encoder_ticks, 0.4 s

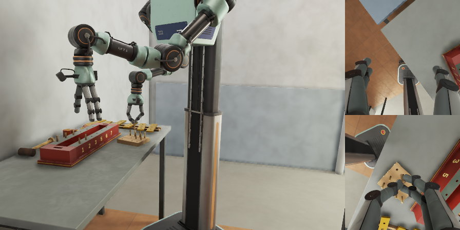R joints -48 1 126 2 -72 20, 175 -236 900, 9 2 -100, 94 -34 8, 0, tips 0 -6 144, 12 9 147, -12 1 144. L joints 38 -10 67 -8 -105 94, 600 155 1055, 0 0 -100, 0 -100 0, 126, tips 0 75 145, 12 -74 147, -12 -74 147. Torso joints 916. Base. Camera 923 969 1222, -63 -75 -20, -77 64 2
1500,2061,3480,2070,1225,2281,0,0,-6,144,12,9,147,-12,1,144,2482,1933,2808,1954,850,3119,126,0,75,145,12,-74,147,-12,-74,147,916,0,0,2048

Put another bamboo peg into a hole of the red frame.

1666,2168,3472,2155,1072,2345,0,0,7,138,12,-7,140,-12,-5,141,2481,1933,2809,1955,850,3119,126,0,75,145,12,-74,147,-12,-74,147,916,0,0,2048
